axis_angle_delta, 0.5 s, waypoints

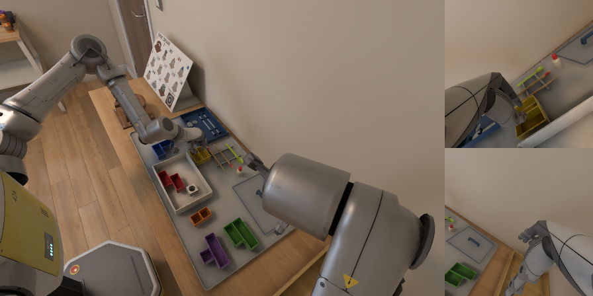R 643 -341 388, 0 0 -100, 100 0 0, 104, tips 9 -10 133, 25 112 135, 7 113 135, -11 113 131. L 668 149 63, 16 0 -99, -99 3 -16, 5, tips 16 -35 134, 17 -66 136, 7 -47 80, -11 -44 71. Base. Camera 386 -401 802, 39 52 -76, 84 -54 6

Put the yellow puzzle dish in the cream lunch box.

right position: 0.0 0.0 0.0
left position: 0.1 -0.2 -2.6; rotation: -0.41 -0.53 0.74 0.5; gripper: 0.5; thumb: 0.0 -0.1 0.0; index: 0.0 0.2 0.0; middle: 0.0 0.0 0.0; ring: 0.0 0.0 0.0
base: 0.0 0.0 0.0
